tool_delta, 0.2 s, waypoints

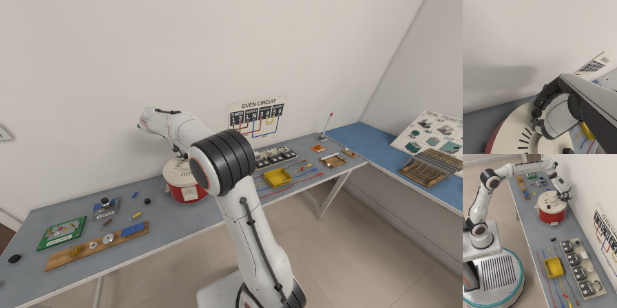R -243 507 650, 2 100 -1, 43 0 91, 32, tips 21 40 176, 34 93 178, 8 94 178, -14 58 86, -32 57 77. Camera 682, 0 61 79, 100 0 0

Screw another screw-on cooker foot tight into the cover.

R500500500500501461501t500500500i500500500m500500500r500500505l501499505
